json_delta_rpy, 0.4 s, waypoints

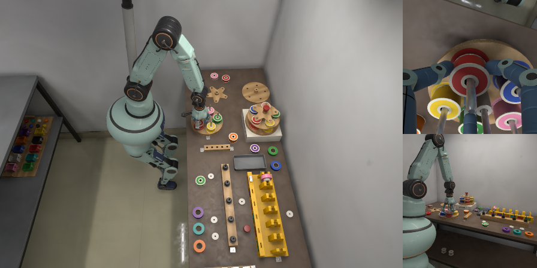R 279 -73 51, -1 1 -100, 25 97 0, 46, tips 0 -31 146, 27 15 146, -26 16 146. Base. Camera 242 -947 1290, 3 54 -84, 100 -5 0

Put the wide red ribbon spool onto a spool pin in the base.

{"arm": {"position": {"x": 0.0, "y": 0.0, "z": -6.0}, "rotation": {"roll": 0.1, "pitch": 0.0, "yaw": 0.0}, "grip": 0.22, "thumb": {"thumb_x": 0.0, "thumb_y": 6.0, "thumb_z": -2.0}, "index": {"index_x": -8.3, "index_y": -4.7, "index_z": -3.0}, "middle": {"middle_x": 6.6, "middle_y": -4.5, "middle_z": -2.8}}, "base": {"forward": -0.7, "left": -0.1, "turn_left": 0.0}}
